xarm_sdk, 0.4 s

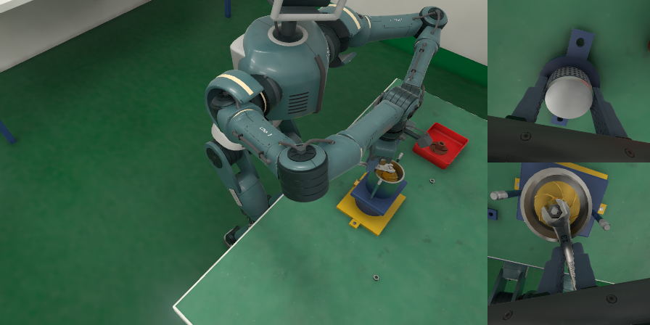R 361 -36 186, 1 -1 -100, 49 -87 1, 13. L 323 201 31, 0 0 -100, 100 1 0, 54. Base. Camera 488 -670 912, -41 45 -79, 74 68 0
right.set_servo_cartesian([361.1, -35.6, 186.3, 179.5, -0.2, 29.1])
right.set_gripper_position(104)
left.set_servo_cartesian([322.7, 200.6, 31.2, 180.0, 0.3, 90.7])
left.set_gripper_position(415)
base.move(0.0, 0.0, 0.0)

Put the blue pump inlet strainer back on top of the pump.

right.set_servo_cartesian([355.8, -23.7, 186.2, 179.8, -0.3, 21.8])
right.set_gripper_position(2)
left.set_servo_cartesian([322.7, 200.9, 31.1, 180.0, 0.3, 90.7])
left.set_gripper_position(337)
